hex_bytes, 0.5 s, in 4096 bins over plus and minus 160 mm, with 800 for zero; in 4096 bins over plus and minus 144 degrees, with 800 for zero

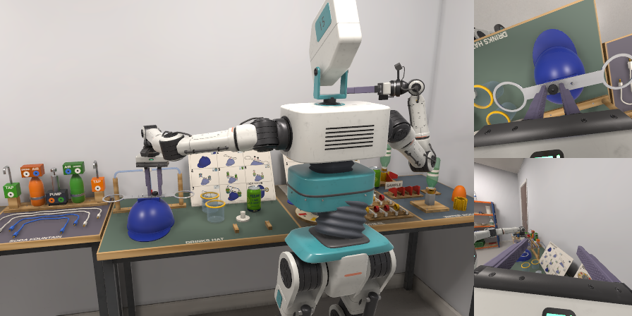R 462 140 1611, -94 7 34, 35 7 93, 128. L -358 550 1527, 0 100 0, -100 0 -2, 34. Base. Camera 693, 0 26 97, 100 1 0

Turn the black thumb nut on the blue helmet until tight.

8008008008008008000008008008008008007FEFFF800800800
